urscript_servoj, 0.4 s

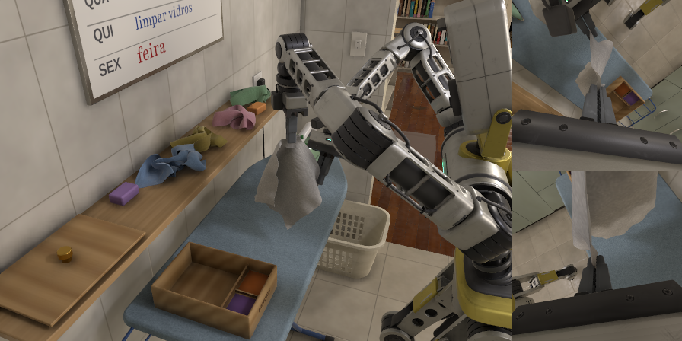R joints 142 27 -135 117 -37 28 -22, 405 -14 1070, 18 55 -82, 95 -31 0, 2. L joints 128 12 -99 63 -55 106 80, 464 58 1220, -1 -1 -100, -47 88 -1, 2. Torso joints 405. Base. Camera 236 941 1653, 30 -81 -50, -94 -33 -2
servoj([2.4863, 0.4780, -2.3547, 2.0355, -0.6449, 0.4888, -0.3852]) # right
rq_move(251) # right
servoj([2.2358, 0.2131, -1.7360, 1.0933, -0.9684, 1.8455, 1.3996]) # left
rq_move(250) # left
set_torso([0.405])
set_base([0.000, 0.000, 0.0000])

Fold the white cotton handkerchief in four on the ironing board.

servoj([2.4873, 0.5648, -2.2915, 1.9877, -0.6967, 0.7645, -0.4215]) # right
rq_move(248) # right
servoj([2.2575, 0.2734, -1.7653, 1.2068, -0.9040, 1.8002, 1.7255]) # left
rq_move(244) # left
